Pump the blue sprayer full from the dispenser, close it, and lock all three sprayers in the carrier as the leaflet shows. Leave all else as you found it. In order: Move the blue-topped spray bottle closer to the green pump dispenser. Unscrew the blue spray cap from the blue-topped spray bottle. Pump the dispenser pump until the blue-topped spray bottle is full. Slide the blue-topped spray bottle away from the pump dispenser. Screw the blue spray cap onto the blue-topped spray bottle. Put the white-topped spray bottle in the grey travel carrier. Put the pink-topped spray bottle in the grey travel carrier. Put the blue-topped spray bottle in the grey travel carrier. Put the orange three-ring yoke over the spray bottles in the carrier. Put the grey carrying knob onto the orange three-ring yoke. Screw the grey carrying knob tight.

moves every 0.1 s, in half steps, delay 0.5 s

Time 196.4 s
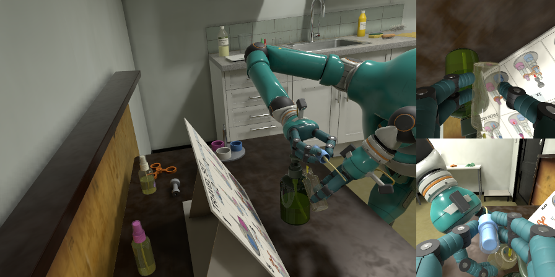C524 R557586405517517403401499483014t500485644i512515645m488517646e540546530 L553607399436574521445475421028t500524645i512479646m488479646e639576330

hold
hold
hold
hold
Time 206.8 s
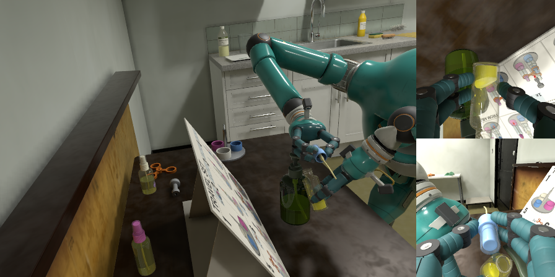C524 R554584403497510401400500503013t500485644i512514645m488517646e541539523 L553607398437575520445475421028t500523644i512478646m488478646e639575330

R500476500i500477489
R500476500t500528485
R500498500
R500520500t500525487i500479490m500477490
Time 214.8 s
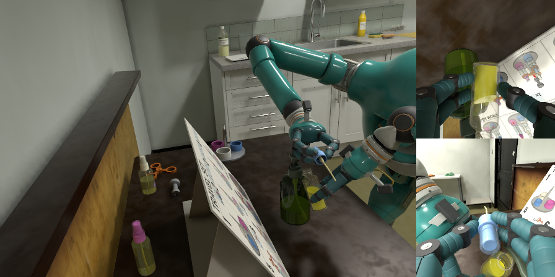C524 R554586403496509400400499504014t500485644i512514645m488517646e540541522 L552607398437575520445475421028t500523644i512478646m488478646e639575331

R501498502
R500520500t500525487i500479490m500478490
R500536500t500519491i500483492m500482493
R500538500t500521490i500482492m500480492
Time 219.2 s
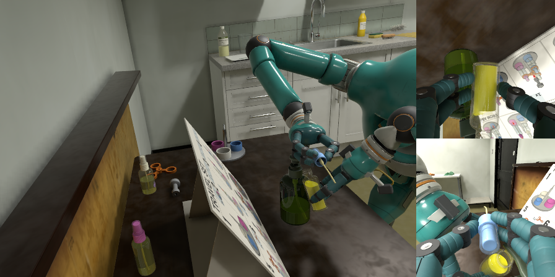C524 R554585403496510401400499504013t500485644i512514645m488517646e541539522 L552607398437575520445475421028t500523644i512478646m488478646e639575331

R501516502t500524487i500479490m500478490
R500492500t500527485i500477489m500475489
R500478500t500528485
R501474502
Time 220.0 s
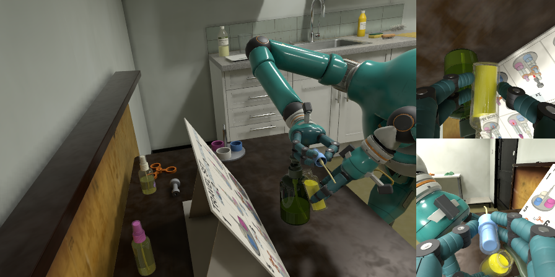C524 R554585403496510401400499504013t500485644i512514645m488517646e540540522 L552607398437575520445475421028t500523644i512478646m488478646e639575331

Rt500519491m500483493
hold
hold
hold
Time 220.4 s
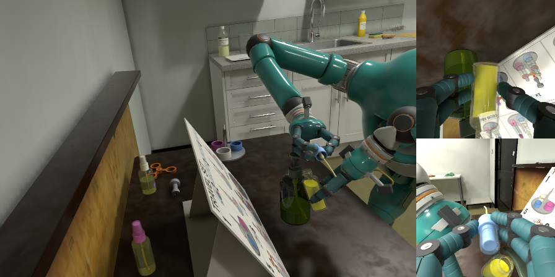C524 R554583403497510401400500503014t500485644i512514645m488517646e541539523 L552607398437575520445475421028t500523644i512478646m488478646e639575331

R500502500
R500516500
R500530500
R500538500
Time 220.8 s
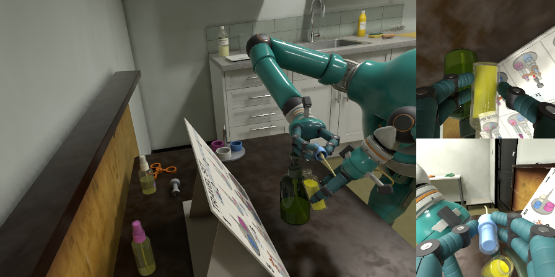C524 R554582403497510401400500503014t500484644i512514645m488517647e541539523 L552607398437575520445475421028t500523644i512478646m488478646e639575331

R500538500t500522489i500482492m500481492
R498516501t500525487i500480490m500479491
R498492501t500527485i500478489m500477490
R500478500e504494515
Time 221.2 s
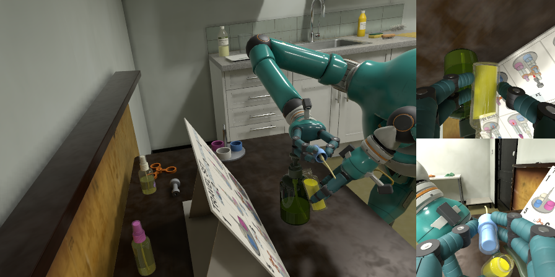C524 R554585403496509400400499504014t500484644i512514645m488517647e540540522 L552607398437575520445475421028t500523644i512478646m488478646e639575331

R500478500
R500498503t500527485m500476489
R500522500t500525487i500479490m500478490
R500536500t500519491i500483493m500482493
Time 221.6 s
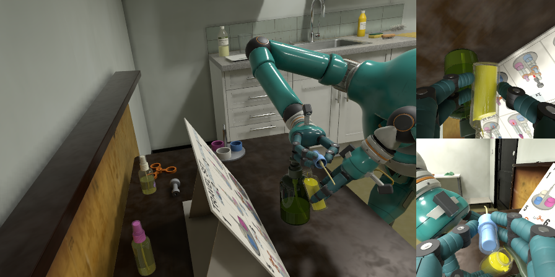C524 R554586403496510401400498504014t500485644i512514645m488517646e540540521 L552607398437575520445475421028t500523644i512478646m488478646e639575331

R500538500t500522489i500482491m500480492
R500518500t500525487i500479490m500478490
R500492500t500528485i500477489m500476489
R501476502
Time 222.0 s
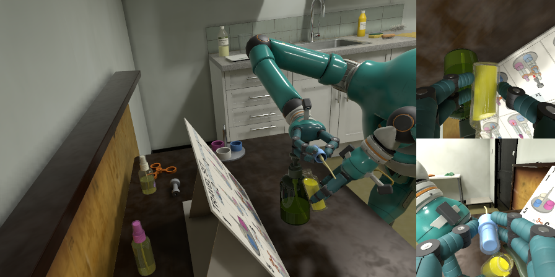C524 R554585403496509401400499504014t500485644i512514645m488517646e540540522 L552607398437575520445475421028t500523644i512478646m488478646e639575331

R501476502
R500498500t500527485
R500520500t500525487i500479490m500478490
R500534500t500520491i500483493m500482493
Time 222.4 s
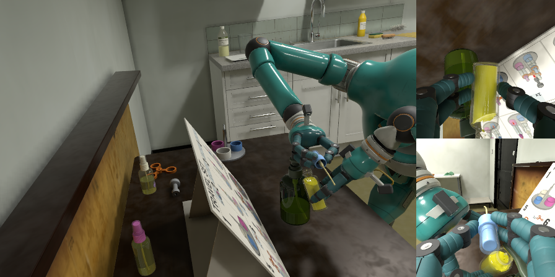C524 R554586403496510401400498504014t500485644i512514645m488517646e540540522 L552607398437575520445475421028t500523644i512478646m488478646e639575331

R500538500t500522489i500482491m500481492e490524490
R500518500t500525487i500479490m500478490
R500492500t500528485i500477489m500476489
R500476500
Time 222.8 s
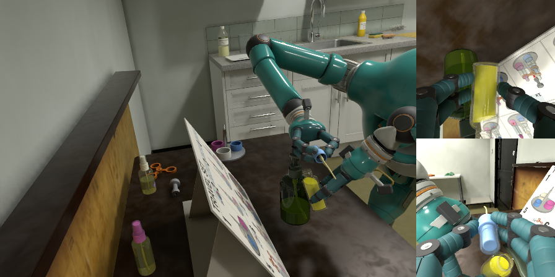C524 R554585403496509401400499504013t500485644i512514645m488517646e540540522 L552607398437575520445475421028t500523644i512478646m488478646e639575331

R500476500t500527485
R500498500
R500522500t500525487i500479490m500478491
R500536500t500519491i500484493m500483493
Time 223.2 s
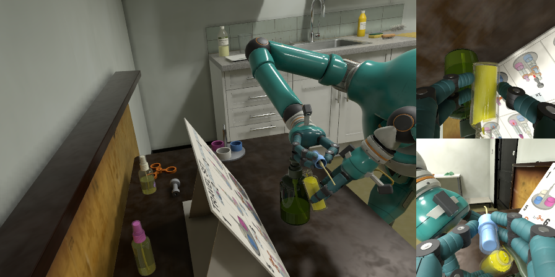C524 R554586403496510401400498504014t500485644i512514645m488517646e540541522 L552607398437575520445475421028t500523644i512478646m488478646e638576331

R501538502t500521489i500482491m500481492
R501516502t500524487i500480490m500478490
R500492500t500528485i500477489m500476489
R500476500
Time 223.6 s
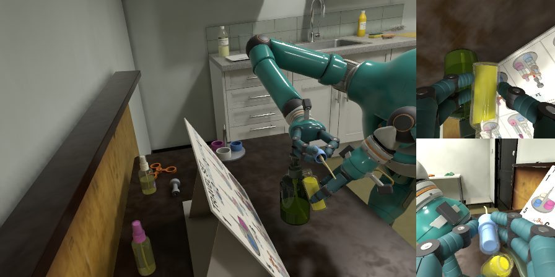C524 R554585403496509401400499504014t500485644i512514645m488517646e540540522 L552607398437575520445475421028t500523644i512478646m488478646e639575331

R501474502
R501482502
Rt500525486i500479490m500478490
Rt500520491i500483493m500482493
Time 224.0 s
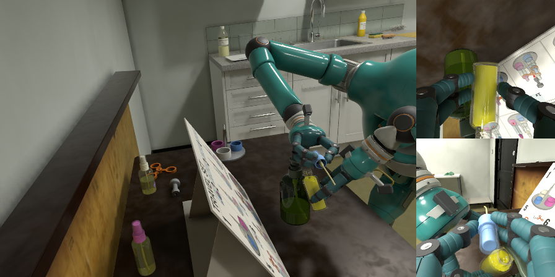C524 R554586403496510401400498504014t500485644i512514645m488517646e540540521 L552607398437575520445475421028t500523644i512478646m488478646e639576331

Rt500519491i500484493m500483493
hold
hold
hold
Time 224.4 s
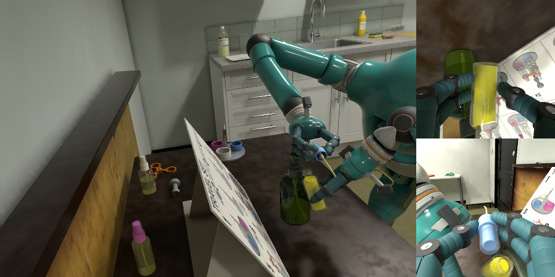C524 R554582403496510401400500504014t500485644i512514645m488517646e541538523 L552607398437575520444475421028t500523644i512478646m488478646e639576331

hold
hold
hold
hold
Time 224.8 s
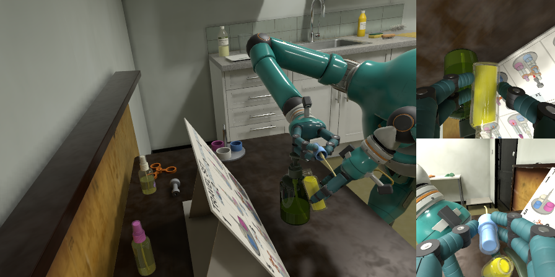C524 R554582403497510401400500503014t500485644i512514645m488517647e541538523 L552607398437575520445475421028t500523644i512478646m488478646e639576331

R500516500e493514498
R500532500
R499538498
R500538500t500522489i500482492m500481492
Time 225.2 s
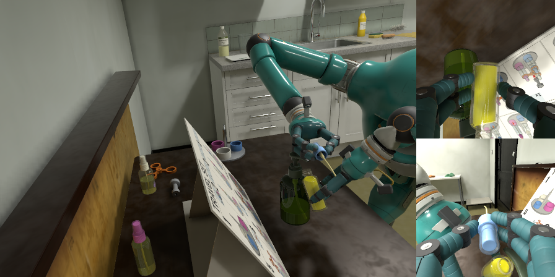C524 R554582403497510401400500503014t500485644i512514645m488517647e541538523 L552607398437575520445475421028t500523644i512478646m488478646e639576331

R498516501t500525487i500479490m500478491
R498494501t500528484i500477488m500476489
R500478500i500477489
R500474500t500527485
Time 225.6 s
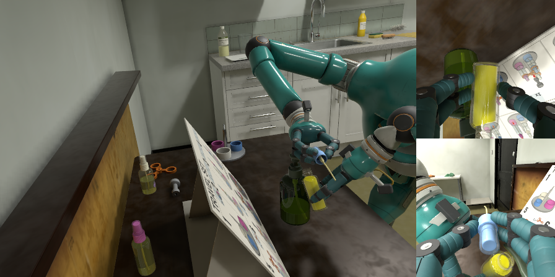C524 R554586403496509400400499504014t500485644i512514645m488517647e540541522 L552607398437575520445475421028t500523644i512478646m488478646e639575331

R498484501
R500492500t500525487i500479490m500477490
Rt500520491i500483493m500482493
Rt500519491i500484493m500483493
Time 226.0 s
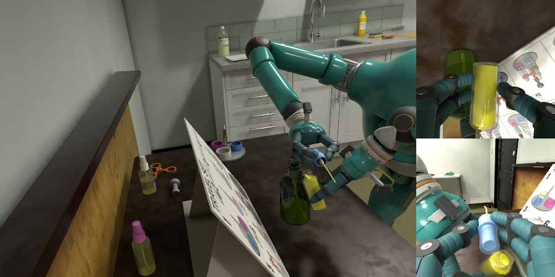C524 R554585403496510401400499504013t500485644i512514645m488517646e540540522 L552607398437575520445475421028t500523644i512478646m488478646e639575331

hold
hold
hold
hold
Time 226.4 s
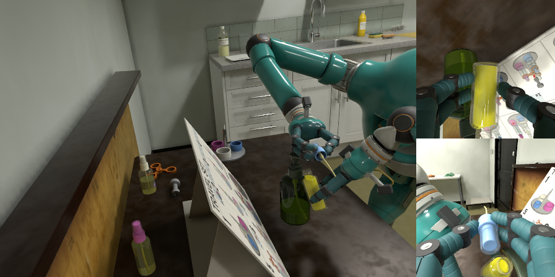C524 R554582403496510401400500504014t500485644i512514645m488517647e541539523 L552607398437575520444475421028t500523644i512478646m488478646e639575331

hold
R500498500 L502500499
R498488501 L511500494
R495476506501500502500 L520500490
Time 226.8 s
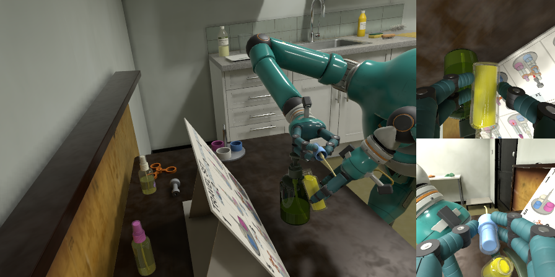C524 R554582403497510401400500503014t500485644i512514645m488517647e541539523 L552607398437575520445475421028t500523644i512478646m488478646e639575331

R477466520506500505500 L531498491503502500500
R454462538513500507500 L540496500506504501500
R423466564523500513500 L540492520508506501500e527492492
R397478586529498518500 L535492539511506501500e512498496
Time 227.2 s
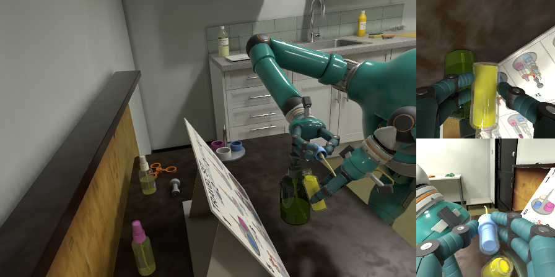C524 R554581403497510401400500503014t500485644i512514645m488517647e541538524 L553607398437575520444475421028t500523644i512478646m488478646e640575330

R385488600533498520500t500521490i500483492m500482493 L526492553512508503500e497506500
R387498602537498519500t500520491i500484493 L519494561514510502500
R399496598539496521500t500522489i500482492m500481492 L514494565515510503500
R413496590539492521500t500525487i500480490m500478491 L510496563515508503500
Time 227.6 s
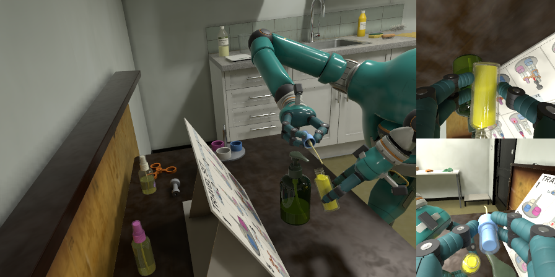C524 R545575411496519402400494503014t500485644i512514645m488517647e546536537 L561606398437573525443477421028t500523644i512478646m488478646e647574328

R425496583540490520500t500528485i500477489m500476490 L503498563515510503500
R436496577539490518500t500527485i500478489m500476489 L499500564512510503500
R449498572539490518500 L496502564512510503500e461526522
R460498566541488517500 L491502564514510505500e461528528
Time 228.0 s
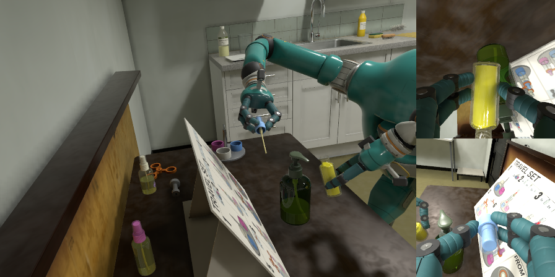C524 R521573432494542409402478497014t500485644i512514645m488517647e551543554 L565605411437569536438484423028t500523644i512478646m488478646e644577329

R475496557541488517500 L485504562514508505500e461532528
R486498551541486517500 L480508563514510505500e460538533
R498498544538484514500 L474508565514510505500e461538535
R510498540539484511500 L469510564514510505500e462538539
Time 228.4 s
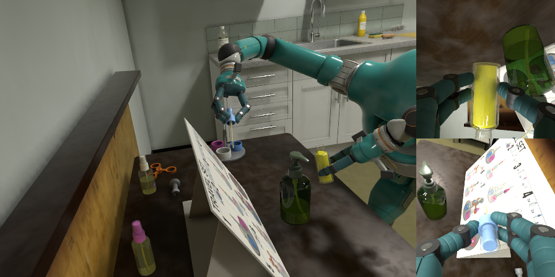C524 R507573450493564424407468481013t500485644i512514645m488517647e553543555 L566605425439563547433490426028t500523644i512478646m488478646e636583333

R522498536540482510500 L466514564514510505500e463540544
R533498530540482510500 L461514565512510506500e463536544
R545498523539482508500 L456514564512508506500e462532546
R559498518539480505500 L450516566513508507500e463530551
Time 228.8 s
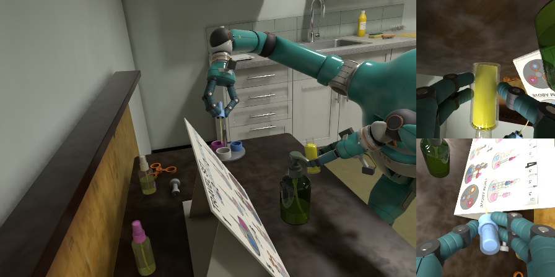C524 R503573462491582444414465462013t500485644i512514645m488517647e552540553 L561606439440556557428495431028t500523644i512478646m488478646e627591340

R571498511538480504500 L445520567513510507500
R580500506538480504500 L442520562512510506500
R584500501536482500500 L442520559512508506500e465512552
R582500498532484498500 L446518554510508507500e466504548
